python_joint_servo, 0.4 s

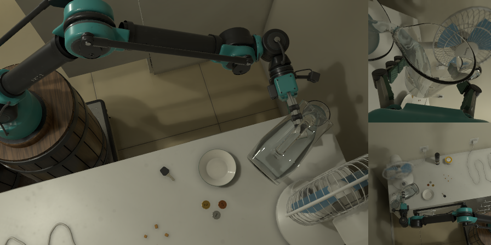R joints 8 51 117 -80 83 16, 1000 -403 144, -1 -99 -17, -29 -16 94, 103. Camera 644 -606 1106, 7 32 -95, 96 -27 -2
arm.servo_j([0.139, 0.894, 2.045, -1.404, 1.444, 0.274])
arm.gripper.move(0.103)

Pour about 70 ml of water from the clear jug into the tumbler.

arm.servo_j([0.137, 0.900, 2.047, -1.427, 1.453, 0.236])
arm.gripper.move(0.075)
